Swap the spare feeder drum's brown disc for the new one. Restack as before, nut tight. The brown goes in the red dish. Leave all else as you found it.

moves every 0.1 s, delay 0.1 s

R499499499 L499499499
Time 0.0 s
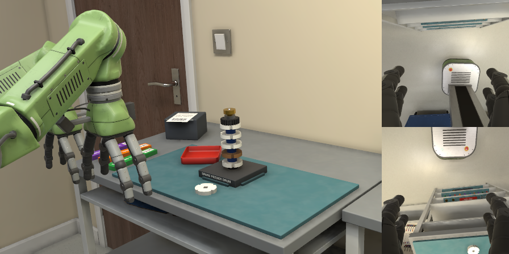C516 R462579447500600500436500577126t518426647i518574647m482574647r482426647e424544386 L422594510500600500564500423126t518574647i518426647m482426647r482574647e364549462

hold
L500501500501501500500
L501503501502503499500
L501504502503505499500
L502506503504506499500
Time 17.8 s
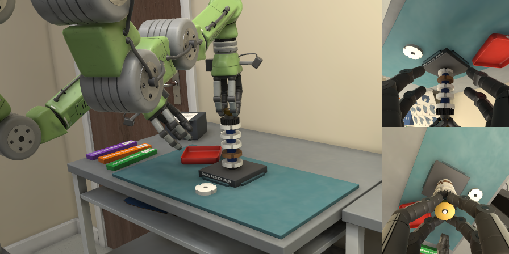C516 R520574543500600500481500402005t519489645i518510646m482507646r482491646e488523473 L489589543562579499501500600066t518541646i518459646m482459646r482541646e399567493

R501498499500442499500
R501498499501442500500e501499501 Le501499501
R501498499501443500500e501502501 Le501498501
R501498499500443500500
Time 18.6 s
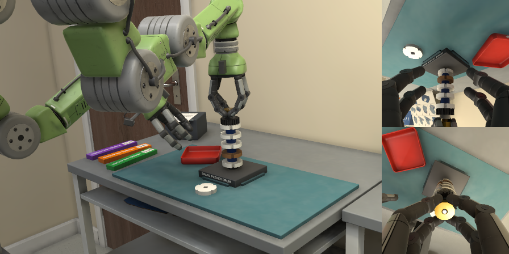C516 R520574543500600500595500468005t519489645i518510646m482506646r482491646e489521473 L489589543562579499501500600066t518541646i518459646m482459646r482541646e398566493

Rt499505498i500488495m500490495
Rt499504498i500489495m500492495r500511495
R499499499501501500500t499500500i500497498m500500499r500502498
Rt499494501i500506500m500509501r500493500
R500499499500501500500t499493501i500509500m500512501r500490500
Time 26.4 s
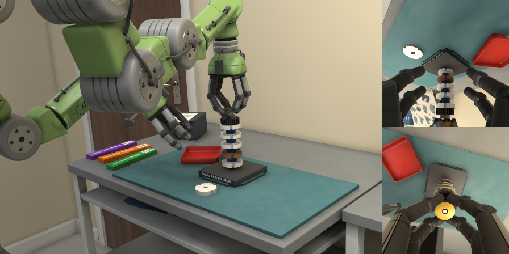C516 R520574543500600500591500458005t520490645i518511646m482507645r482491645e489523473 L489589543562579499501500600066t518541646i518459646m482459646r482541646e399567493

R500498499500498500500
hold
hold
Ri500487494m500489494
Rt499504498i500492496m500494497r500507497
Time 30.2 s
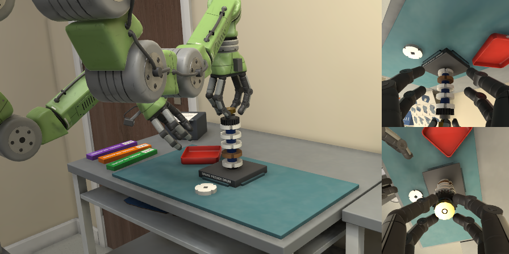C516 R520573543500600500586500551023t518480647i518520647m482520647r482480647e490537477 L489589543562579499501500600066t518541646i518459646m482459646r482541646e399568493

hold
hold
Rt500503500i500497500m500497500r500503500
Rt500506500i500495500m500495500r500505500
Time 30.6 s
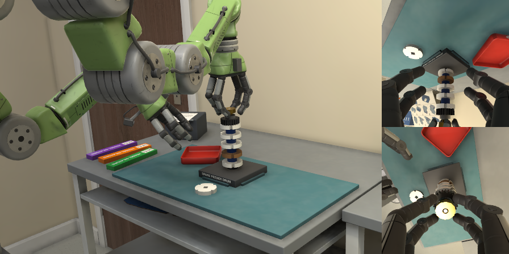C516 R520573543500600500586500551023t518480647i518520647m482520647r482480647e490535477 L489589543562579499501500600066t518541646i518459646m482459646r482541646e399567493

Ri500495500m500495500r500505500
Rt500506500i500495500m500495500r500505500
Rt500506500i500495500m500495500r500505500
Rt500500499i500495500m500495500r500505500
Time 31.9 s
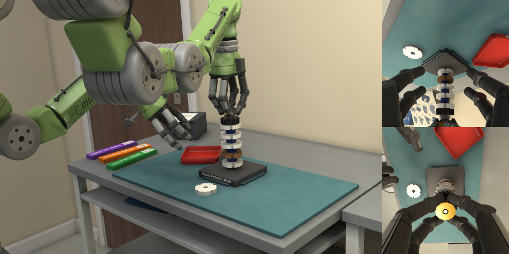C516 R520574543500600500566500576004t519491646i518511646m482509645r482491645e490534476 L489589543562579499501500600066t518541646i518459646m482459646r482541646e399567493

R500499499500442500500t499509496i500485493m500488494r500512495
R500498499500442500500t499510496i500484493m500487494
R500498498500442500500
R500498498500443500500
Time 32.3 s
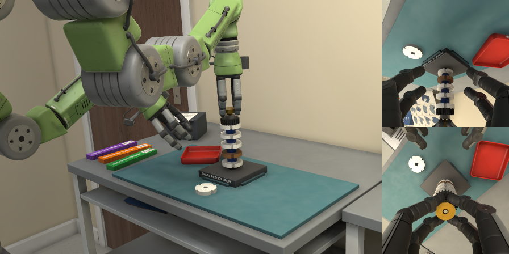C516 R520573543499600500477500597003t520492646i518511646m482509645r482491645e489530475 L489589543562579499501500600066t518541646i518459646m482459646r482541646e399567493

R499498498501443500500t499509495i500485493r500513494
R499498498501442500500
R499498498500442500500
R499498498500442499500
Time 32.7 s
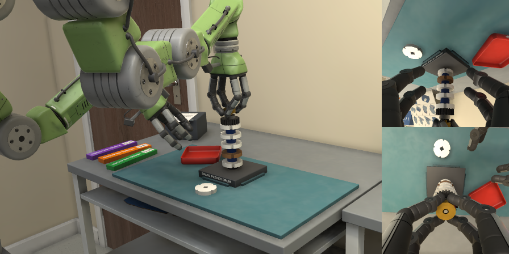C516 R520573543499600500418499558002t520493646i518511646m482509645r482492645e489527474 L489589543562579499501500600066t518541646i518459646m482459646r482541646e399567493

R499498498500442500500
R500498498500442500500
R500498498500443500500e501497501
R500498497501443500500e501503501 Le501499501
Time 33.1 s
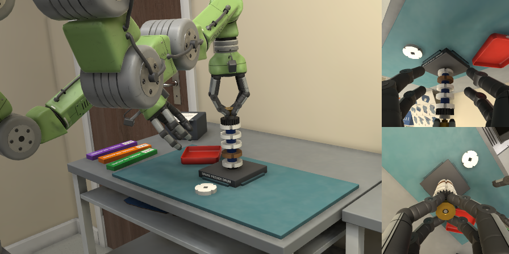C516 R520573544500600499402500478002t520493645i518511646m482509645r482492645e489523474 L489589543562579499501500600066t518541646i518459646m482459646r482541646e399567493

R500498497500442500500
R500498498500442500500e500497501
R500498498500442500500
R501498498501442500500e501499500
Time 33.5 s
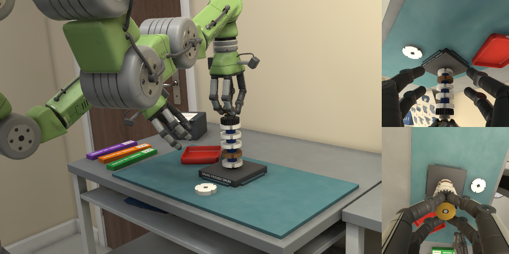C516 R520573544500600499451500413002t520493645i518511646m482508645r482492645e489523474 L489589543562579499501500600066t518541646i518459646m482459646r482541646e398567493

R501498498501442500500e501500499
R501498498500442500500e501502500
R501498498500442500500e501502501 Le500497500
R501498498500442500500
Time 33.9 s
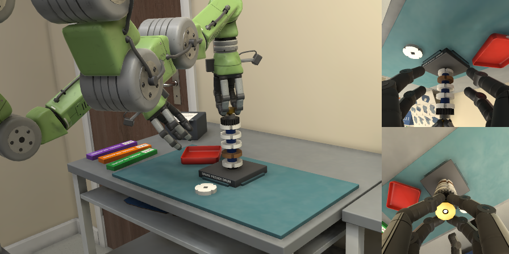C516 R520573543500600500531500405002t520492645i518511646m482508645r482492645e489523474 L489589543562579499501500600066t518541646i518459646m482459646r482541646e399568493

R501498498500442500500e501498500
R501498498500446500500
R501498498500466500500
R500498499501487500500
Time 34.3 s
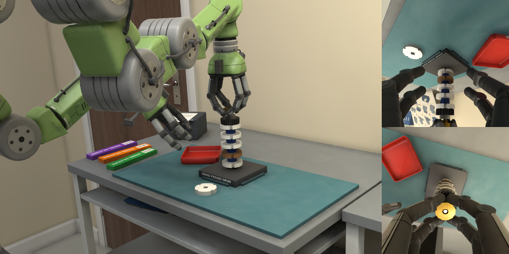C516 R520573543500600500593500464002t520492645i518510646m482508645r482491645e489522473 L489589543562579499501500600066t518541646i518459646m482459646r482541646e399567493

hold
R500498499500500500500
hold
hold
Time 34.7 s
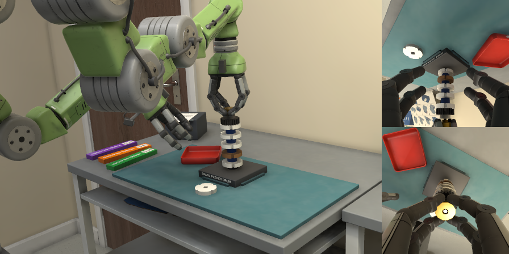C516 R520573543500600500595500469002t520492645i518510646m482508645r482491645e489522473 L489589543562579499501500600066t518541646i518459646m482459646r482541646e399567493

hold
R500498498500501500500t499504498i500491496m500494497r500507497
Rt499495500i500501499m500504500r500497500
R500498499500502500500t499489501i500508501m500511501r500490501
R500498499501503500500t499489501i500509501m500511502r500490501
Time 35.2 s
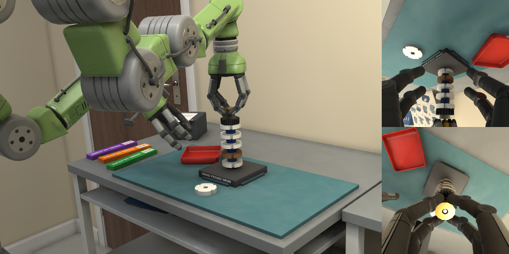C516 R520573543500600500595500468007t520489646i518512646m482510645r482489646e489521473 L489589543562579499501500600066t518541646i518459646m482459646r482541646e399567493

R500499498500508500500t499492501i500509501m500510502r500491501
R500500498500526500500t499497501i500504501m500504501
R499500499500545500500t499500500i500501500m500501500r500499500
R499501499500555500500t500501500i500499500
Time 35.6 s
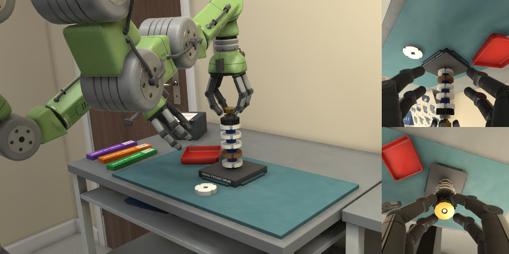C516 R520573543500600500577500436025t518480647i518520647m482520647r482479647e489524474 L489589543562579499501500600066t518541646i518459646m482459646r482541646e399567493

R499500499500556500500m500499500
R500499498500557500500r500501500
R500499498500557500500
R500500498500557500500
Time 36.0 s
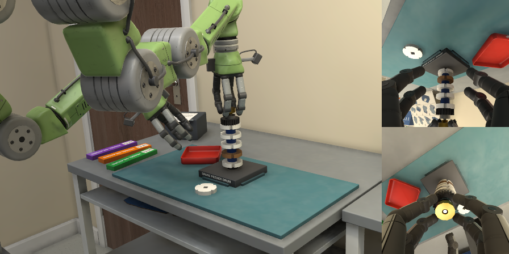C516 R520573543500600500516500401023t519480647i518520647m482520647r482480647e489527474 L489589543562579499501500600066t518541646i518459646m482459646r482541646e399567493

R499500499500557500500
R499499499500557500500
R500499499500557500500
R500499499500557500500
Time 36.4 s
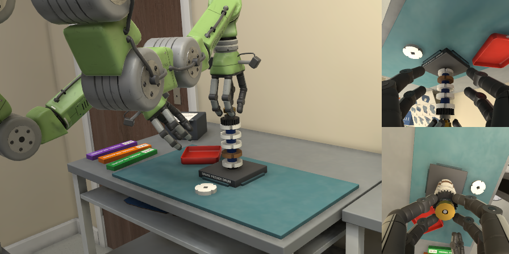C516 R520573543500600500438500421023t519480647i518520647m482520647r482480647e489532475 L489589543562579499501500600066t518541646i518459646m482459646r482541646e399567493

R500500499499557500500e501501503
R499500498500557500500e501497502
R499499498500557500500e500497501
R499499498500557500500e501500502
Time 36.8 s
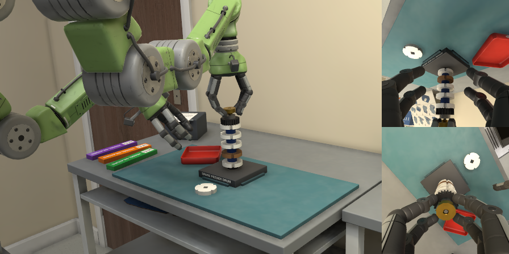C516 R520573543500600500400500492023t519480647i518520647m482520647r482480647e490533476 L489589543562579499501500600066t518541646i518459646m482459646r482541646e398567493

R500499499500557500500e501500502
R500499499500557500500e501500501
R500499499500557500500e501499501
R500499499500557500500e501500501
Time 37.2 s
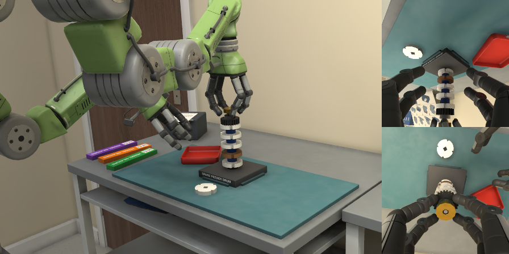C516 R520573543500600499427500568023t519480647i518520647m482520647r482480647e490533476 L489589543562579499501500600066t518541646i518459646m482459646r482541646e399567493

R500499498501557500500e501501501
R500499498501558500500e500500500
R500500498500557500500
R499500499500557500500e501500501 Le501500501
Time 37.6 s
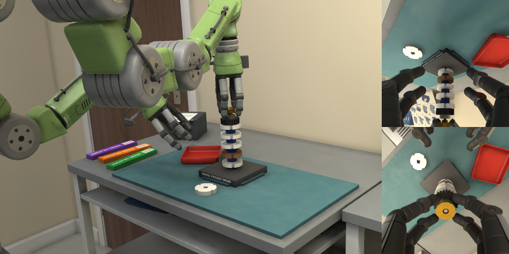C516 R520573543500600500501500600023t519480647i518520647m482520647r482480647e490533476 L489589543562579499501500600066t518541646i518459646m482459646r482541646e399567493

R499500499500557500500e500500501
R499499499500558500500
R500499498500554500500
R500498498501534500500
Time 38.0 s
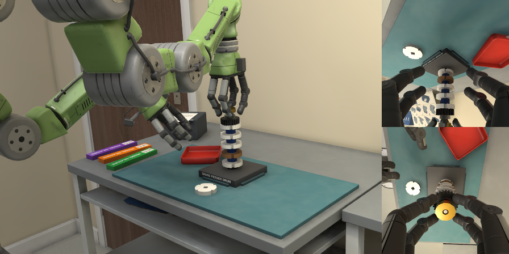C516 R520573543500600500574500567023t519480647i518520647m482520647r482480647e490534476 L489589543562579499501500600066t518541646i518459646m482459646r482541646e399567493

R500500498500513500500
hold
hold
Rt500503500i500497500m500496500r500503500
Rt500506500i500495500m500494500r500505500
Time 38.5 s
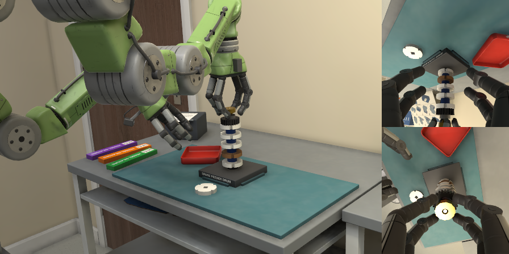C516 R520573543500600500586500551023t519480647i518520647m482520647r482480647e490536477 L489589543562579499501500600066t518541646i518459646m482459646r482541646e399567493

Ri500495500m500494500r500505500
Rt500506500i500495500m500494500r500505500
Rt500503500i500495500m500494500r500505500
Rt500500499i500499500m500494500r500505500
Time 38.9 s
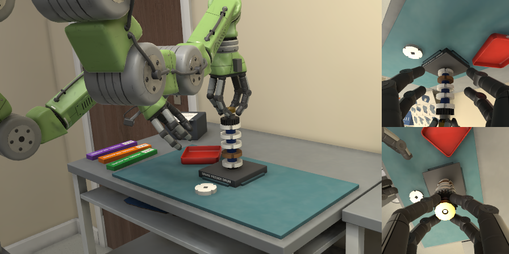C516 R520573543500600500586500551013t519486647i518515647m482513647r482486647e490536477 L489589543562579499501500600066t518541646i518459646m482459646r482541646e399567493

Rt500502499i500498499m500498499r500501499
Rt500507497i500492496m500493496r500506497
Rt500511496i500487494m500488494r500511495
Ri500487495
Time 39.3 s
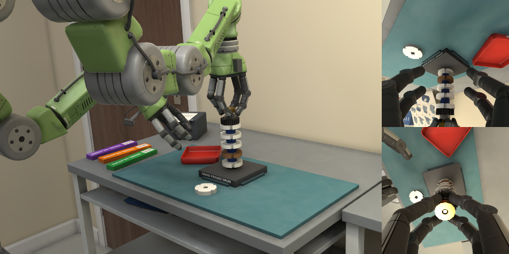C516 R520574543500600500586501551009t519488647i518513646m482510646r482489646e490536477 L489589543562579499501500600066t518541646i518459646m482459646r482541646e399567493

R499498499501496500500r500508497
R499498499501477500500e499493498 Le501501501
R499498498500456500500
R499498498500445500500t499509496i500487495m500489495r500510496
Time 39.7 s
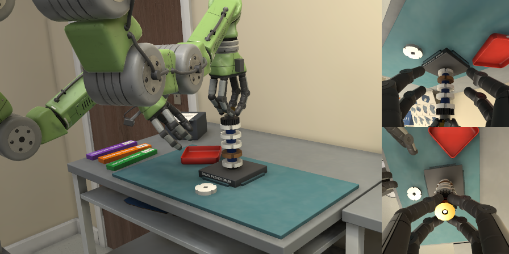C516 R520574543500600500566500575005t520490646i518512646m482508646r482491645e490534476 L489589543562579499501500600066t518541646i518459646m482459646r482541646e399567493

R499498499500442500500t499510496i500485493m500487494r500511495
R499498498500442500500i500484493r500512495
R499497498500442500500t499510496m500486493r500513494
R499498498500442500500
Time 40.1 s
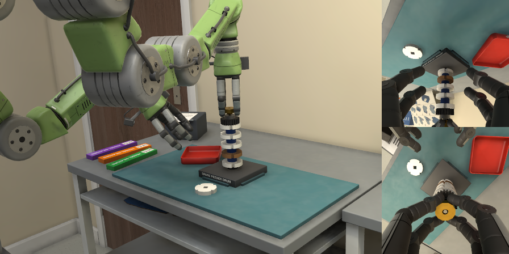C516 R520574543500600500498500600003t520492646i518511646m482507646r482491645e489531475 L489589543562579499501500600066t518541646i518459646m482459646r482541646e399567493

R499498498500443500500
R499497498500443500500
R499498498500442500500
R500498497501442500500
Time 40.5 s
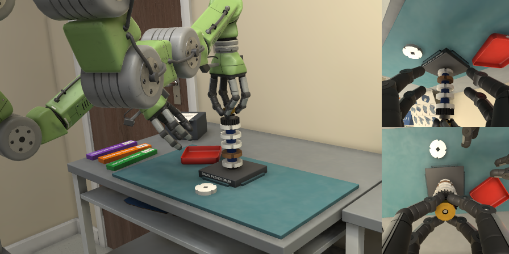C516 R520574544500600499419500558003t520492646i518511646m482507645r482492645e489526474 L489589543562579499501500600066t518541646i518459646m482459646r482541646e399567493

R500498497501442500500
R500498497500442500500
R500497497500442500500e501494502
R500497497500442500500
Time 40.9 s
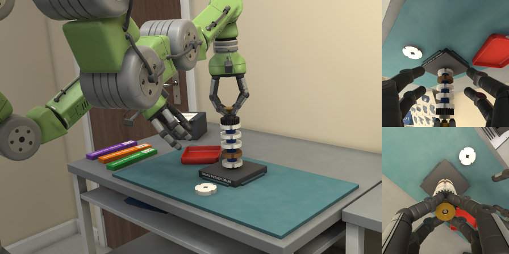C516 R520574544500600500401500488003t520492646i518511646m482507645r482491645e489523474 L489589543562579499501500600066t518541646i518459646m482459646r482541646e399567493

R501498497500443500500e501498501
R501498497500443500500e501501501
R501497498501442500500
R501497498501442500500e501499500
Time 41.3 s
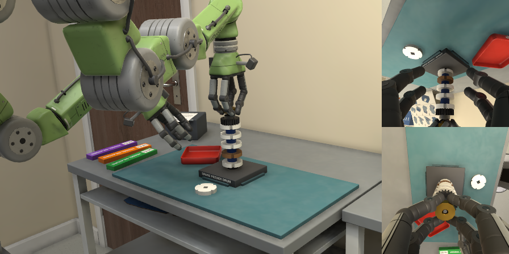C516 R520574544500600500451499413003t520492646i518511646m482507645r482492645e489522474 L489589543562579499501500600066t518541646i518459646m482459646r482541646e399569493

R501497498500443499500e501501501 Le500494500
R501498498500443499500
R501498498500442500500e501499501
R501497498501442500500e502503501 Le500501500
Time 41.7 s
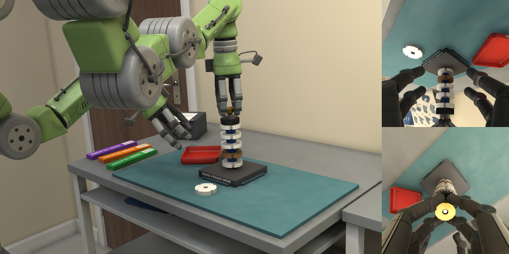C516 R520574543500600500521499402003t520492646i518511646m482507645r482491645e488522474 L489589543562579499501500600066t518541646i518459646m482459646r482541646e399567493

R501497499501442500500
R501497499500442500500e501497500
R501497499500446500500
R500498499500465500500
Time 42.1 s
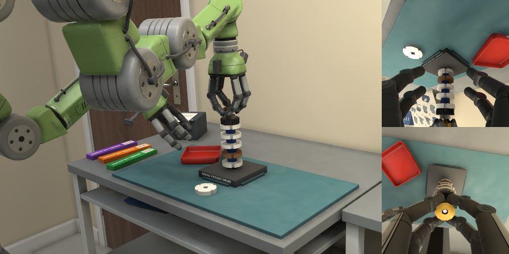C516 R520573543500600500586500450003t520492646i518511646m482506645r482491645e488522473 L489589543562579499501500600066t518541646i518459646m482459646r482541646e399567493

hold
hold
R500497499500500500500t498506497i500490496m500492496r500508497
Ri500489496m500491496
R500498499t498507497r500509496
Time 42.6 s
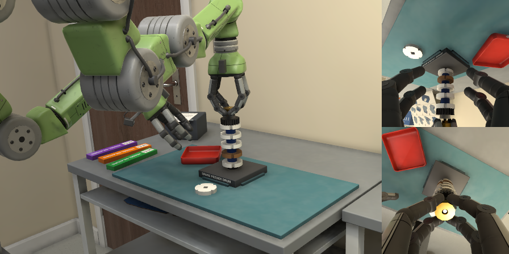C516 R520573543500600500595500469004t520491646i518511646m482507645r482491645e488521473 L489589543562579499501500600066t518541646i518459646m482459646r482541646e399567493

Ri500488495m500490495r500510495
Rt499503498i500493497m500495497r500505497
R500498499500501500500t499496500i500502499m500505500r500496500
Rt499491500i500508500m500512501r500491501
R499498499500502500500t499491500i500509500m500512501r500490501
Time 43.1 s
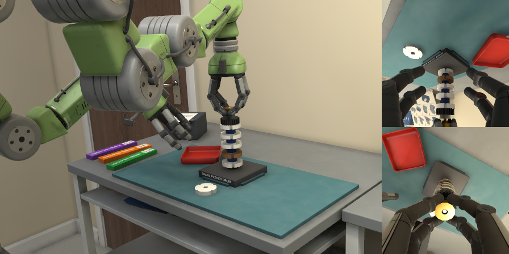C516 R520573543500600500595500468006t520489646i518511646m482508645r482490645e489521473 L489589543562579499501500600066t518541646i518459646m482459646r482541646e399567493

R499499499500503500500t499492500i500508501m500511501r500492501
R499500499500507500500t499497501i500503501m500504501r500496501
R500500498500526500500m500501500r500499500
R500500498500545500500t500501500m500499500r500501500
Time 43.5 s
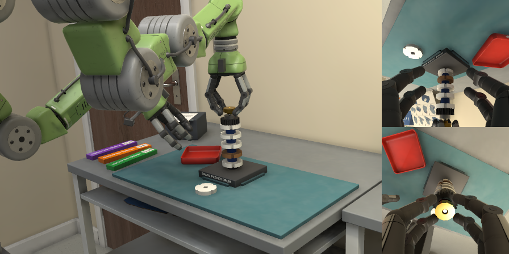C516 R520573544500600500593500463025t518479646i518520646m482521647r482480647e489521474 L489589543562579499501500600066t518541646i518459646m482459646r482541646e399567493

R500500498500555500500
R499499499500557500500
R499499499500557500500
R500499499500557500500
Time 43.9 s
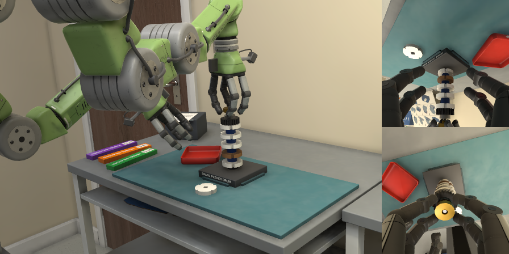C516 R520573543500600500545500411024t518480647i518520647m482520647r482481647e489526474 L489589543562579499501500600066t518541646i518459646m482459646r482541646e399567493

R500499498500557500500
R500499498500557500500
R499499499500557500500
R499499499500557500500
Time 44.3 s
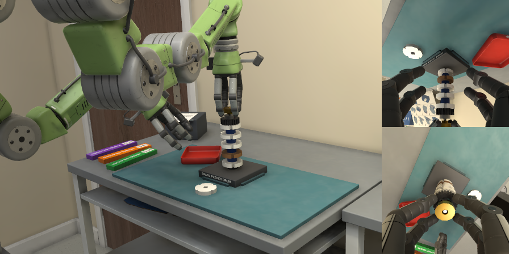C516 R520573543500600500465500406024t518480646i518520647m482520647r482481647e489530475 L489589543562579499501500600066t518541646i518459646m482459646r482541646e399567493

R499499499500557500500e501505503
R500500498500557500500e501501501
R500499498500557500500e501499501
R500499498500557500500
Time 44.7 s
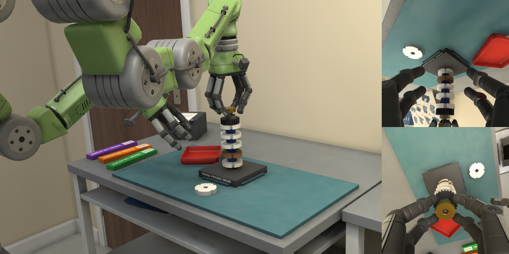C516 R520573543500600500404500472024t518480646i518520647m482520647r482481647e490533476 L489589543562579499501500600066t518541646i518459646m482459646r482541646e399567493

R500499499500557500500e501499502 Le501501501
R500499499500557500500
R500499499500557500500e501498501 Le501501501
R499500499500557500500 Le500498500
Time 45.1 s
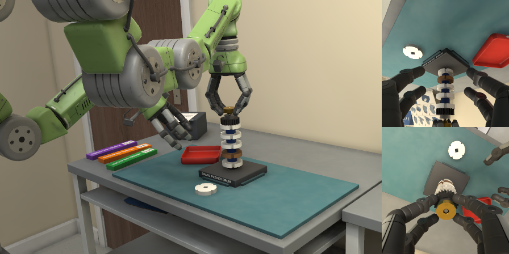C516 R520573543500600500409500542024t518480646i518520647m482520647r482481647e490533476 L489589543562579499501500600066t518541646i518459646m482459646r482541646e399567493

R499499499500557500500e501499501 Le500498500
R499499498500557500500e501498500 Le501500501
R500499498500557500500e501499501
R500499498500557500500e501501501
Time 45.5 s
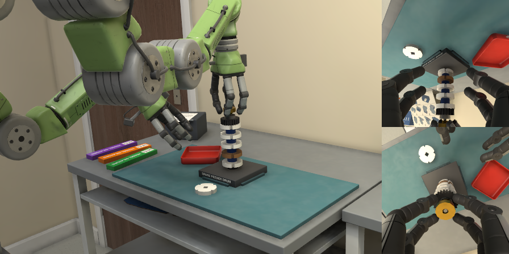C516 R520573543500600500470500595024t518480646i518520647m482520647r482481647e490533476 L489589543562579499501500600066t518541646i518459646m482459646r482541646e399567493

R500499499500558500500e501501501
R500499499501558500500e500499500 Le500496500
R500499499501557500500
R500498498500553500500
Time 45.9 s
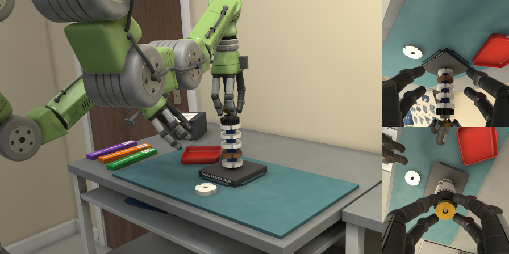C516 R520573543500600500550500587024t518480646i518520647m482520647r482481647e490533476 L489589543562579499501500600066t518541646i518459646m482459646r482541646e399567493

R499500498500534500500
hold
R499500498500502500500
hold
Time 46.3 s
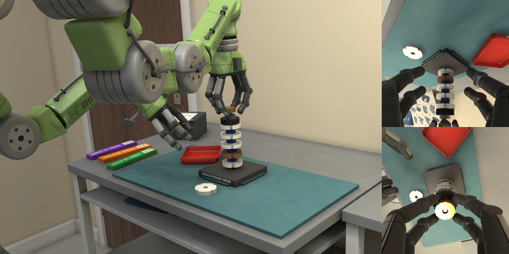C516 R520573543500600500586500551024t518480646i518520647m482520647r482481647e490535476 L489589543562579499501500600066t518541646i518459646m482459646r482541646e398567493

Rt500503500i500497500m500497500r500503500
Rt500505500i500495500m500495500r500505500
Ri500495500m500495500r500505500
Rt500505500i500494500m500495500r500505500
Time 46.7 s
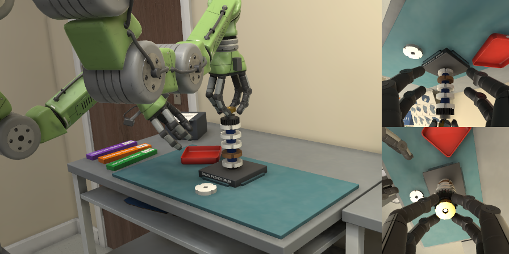C516 R520573543500600500586500551017t518484646i518517647m482517647r482484647e490535476 L489589543562579499501500600066t518541646i518459646m482459646r482541646e398567493

R500499499t500505500i500494500m500495500r500505500
Rt500502500i500499500m500495500r500505500
Rt500499500i500500499m500494500r500501500
Rt500503499i500494498m500496498r500504498
